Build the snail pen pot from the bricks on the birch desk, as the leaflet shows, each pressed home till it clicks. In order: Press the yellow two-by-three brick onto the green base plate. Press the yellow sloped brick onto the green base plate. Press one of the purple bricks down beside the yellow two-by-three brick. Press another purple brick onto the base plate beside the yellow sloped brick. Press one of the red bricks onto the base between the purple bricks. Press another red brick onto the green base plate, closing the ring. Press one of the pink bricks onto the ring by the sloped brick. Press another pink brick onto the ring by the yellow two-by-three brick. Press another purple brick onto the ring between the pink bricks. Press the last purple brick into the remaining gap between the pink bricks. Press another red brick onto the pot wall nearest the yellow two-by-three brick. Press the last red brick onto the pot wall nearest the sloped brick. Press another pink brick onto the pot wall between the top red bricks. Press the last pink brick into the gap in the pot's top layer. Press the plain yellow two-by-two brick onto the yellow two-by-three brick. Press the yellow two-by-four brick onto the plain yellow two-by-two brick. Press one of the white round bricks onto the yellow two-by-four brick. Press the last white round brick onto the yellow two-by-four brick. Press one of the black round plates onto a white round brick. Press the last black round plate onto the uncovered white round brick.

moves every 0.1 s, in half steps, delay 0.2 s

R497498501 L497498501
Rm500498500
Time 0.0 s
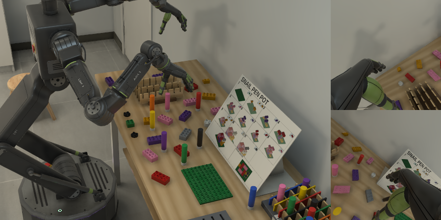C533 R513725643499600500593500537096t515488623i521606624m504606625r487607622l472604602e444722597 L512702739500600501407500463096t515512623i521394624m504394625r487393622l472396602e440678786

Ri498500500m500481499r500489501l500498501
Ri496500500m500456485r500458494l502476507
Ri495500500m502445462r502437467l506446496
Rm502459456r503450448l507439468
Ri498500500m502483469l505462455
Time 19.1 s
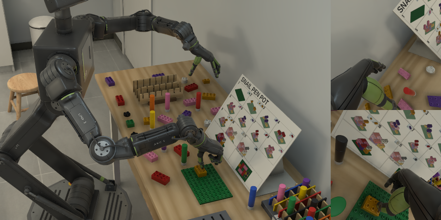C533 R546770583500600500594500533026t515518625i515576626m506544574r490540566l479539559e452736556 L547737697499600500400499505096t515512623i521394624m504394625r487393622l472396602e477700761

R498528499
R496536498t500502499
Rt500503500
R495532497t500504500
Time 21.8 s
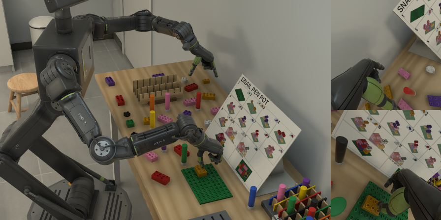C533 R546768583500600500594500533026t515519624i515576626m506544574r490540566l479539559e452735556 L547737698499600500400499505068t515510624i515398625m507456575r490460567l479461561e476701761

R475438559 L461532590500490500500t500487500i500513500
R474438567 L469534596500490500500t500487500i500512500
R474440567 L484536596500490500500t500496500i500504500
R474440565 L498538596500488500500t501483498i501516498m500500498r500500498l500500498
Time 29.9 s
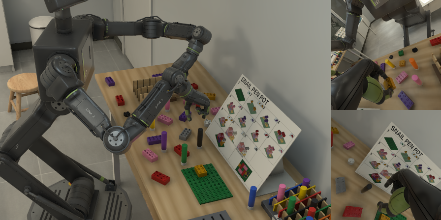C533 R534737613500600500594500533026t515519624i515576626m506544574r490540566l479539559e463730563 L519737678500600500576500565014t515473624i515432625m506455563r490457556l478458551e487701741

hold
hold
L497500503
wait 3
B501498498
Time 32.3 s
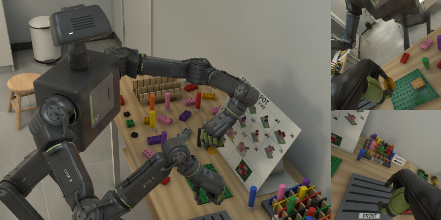C533 R536737496500600500600500499026t515519624i515576626m506544574r490540566l479539559e453730474 L545737563500600500594500535014t514473624i515432625m506455563r490457556l478458551e536701634

B505492494
hold
hold
hold
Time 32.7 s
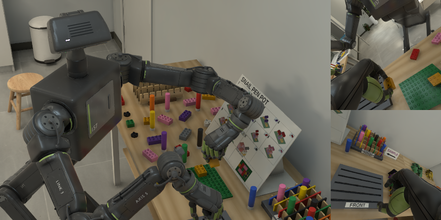C533 R534737483500600500600500495026t515519624i515576626m506544574r490540566l479539559e449730464 L545737549500600501595500531014t514473624i515432625m506455563r490457556l478458551e539701620

hold
hold
hold
hold
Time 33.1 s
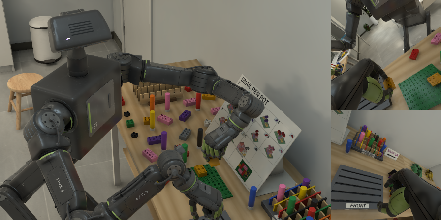C533 R534737484500600500600500495026t515519624i515576626m506544574r490540566l479539559e449730464 L545737550500600500595500532014t514473624i515432625m506455563r490457556l478458551e539701620

hold
L499524502502500496500
L501554503501500494500
L503582503502498492500
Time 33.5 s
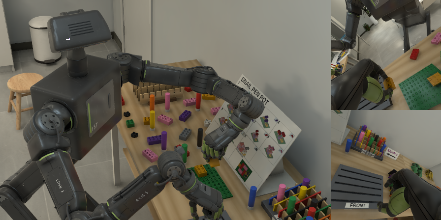C533 R534737483500600500600500495026t515519624i515576626m506544574r490540566l479539559e449730464 L545737550500600500595500531014t514473624i515432625m506455563r490457556l478458551e539701620

L504598506503498488500
L502596505503500488500e492534503
L501582503502500490500e494526499
L499564502
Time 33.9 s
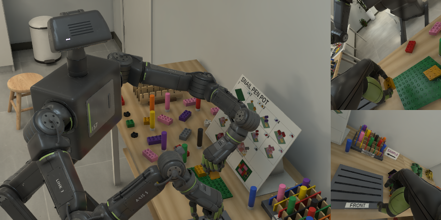C533 R534737483500600500600500495026t515519624i515576626m506544574r490540566l479539559e449730464 L546754550506600502594494532014t514473624i515432625m506455563r490457556l478458551e537709621

L499546502500500496500t503477492
L499522502
hold
hold
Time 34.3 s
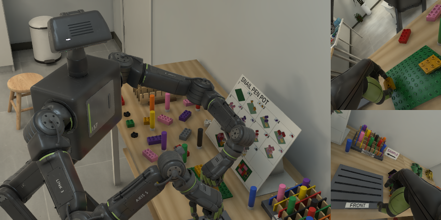C533 R534737483500600500600500495026t515519624i515576626m506544574r490540566l479539559e449730464 L547769551511599504594488532014t514472624i515432625m506455563r490457556l478458551e536714621

hold
L503506495502500501500
L505516489504500502500
L503518493
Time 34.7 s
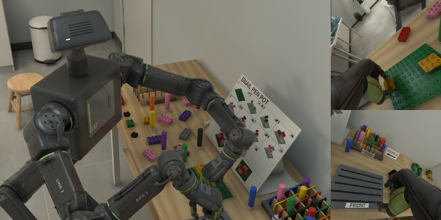C533 R534737483500600500600500495026t515519624i515576626m506544574r490540566l479539559e449730464 L547770550511599503594488532014t515472624i515432625m506455563r490457556l478458551e536714621

L503512499
L505504504500500500500
L508502506498500504500
L509502504496500514500
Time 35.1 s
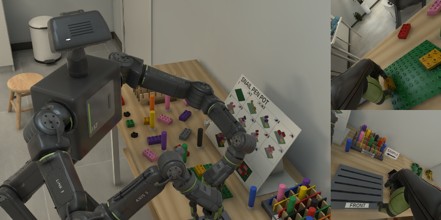C533 R534737483500600500600500495026t515519624i515576626m506544574r490540566l479539559e449730464 L548774549510599505594488532014t515472624i515432625m506455563r490457556l478458551e535716618

L505500503493500521500
L501500503493500515500
L497500501
L496508500
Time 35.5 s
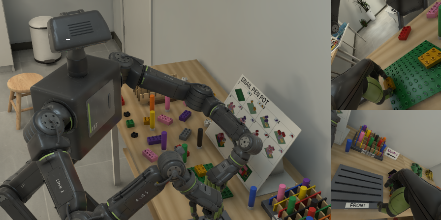C533 R534737483500600500600500495026t515519624i515576626m506544574r490540566l479539559e449730464 L550774550500600502595500532013t515472623i515433625m506455563r490457556l478458551e535717615

L496516500
L497518501
L497518501
hold
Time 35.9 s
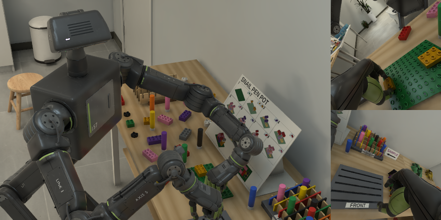C533 R534737484500600500600500495026t515519624i515576626m506544574r490540566l479539559e449730464 L550775550499600501595500532014t515473624i515433625m506455563r490457556l478458551e535717615

hold
L497508501
L497500501
L497500501
hold
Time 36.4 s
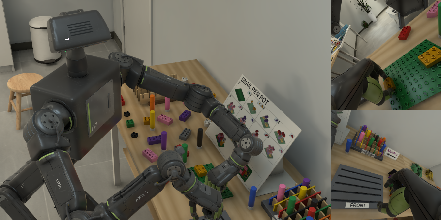C533 R534737484500600500600500495026t515519624i515576626m506544574r490540566l479539559e449730464 L550775550499600501595500532014t515474624i515433625m506455563r490457556l478458551e534718615

hold
L497498501t501488497i502511497
L499496502t501500500i500500501
L501494503t500502500i500498500
L501488503500498500500t500504500i500497500
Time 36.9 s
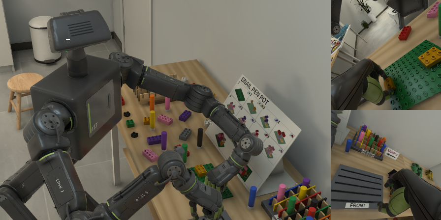C533 R534737483500600500600500495026t515519624i515576626m506544574r490540566l479539559e449730464 L549775549499600501595501532015t515474624i515433625m506455563r490457556l478458551e535718615

L503468508500492500500t500506500i500494500m500501503r500501502l500501501
L506448516500484500500t500506500i500494500m500501506r500503503l501503503
L515438533500466500500i500496500m500500506r500502506l500501504e508476563
L524434548501448498500i500499500m500500506r500501504l500501503e506474588
